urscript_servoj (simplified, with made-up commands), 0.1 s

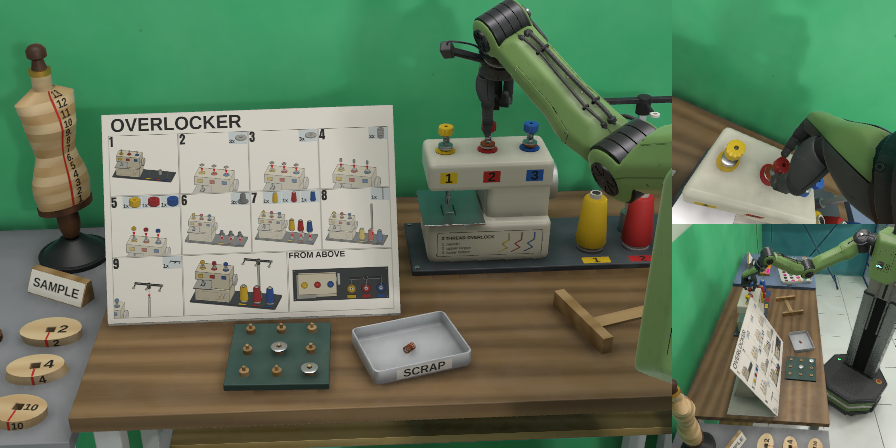R joints 49 37 69 -95 40, 600 -537 248, 0 0 -100, 45 -90 0, 16, tips 15 25 125, 15 69 125, 6 43 74, -10 40 66. Torso joints 770. Base. Camera -72 757 856, 54 -69 -48, -80 -60 -3
servoj([0.8613, 0.6404, 1.2025, -1.6496, 0.7016])
rq_move(211)
set_thumb([0.015, 0.025, 0.125])
set_index([0.015, 0.069, 0.125])
set_middle([0.006, 0.043, 0.074])
set_ring([-0.010, 0.040, 0.066])
set_torso([0.770])
set_base([0.000, 0.000, 0.0000])

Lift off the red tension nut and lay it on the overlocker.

rq_move(219)
set_thumb([0.015, 0.029, 0.125])
set_index([0.015, 0.066, 0.125])
set_middle([0.006, 0.044, 0.074])
set_base([0.000, 0.000, -0.0002])
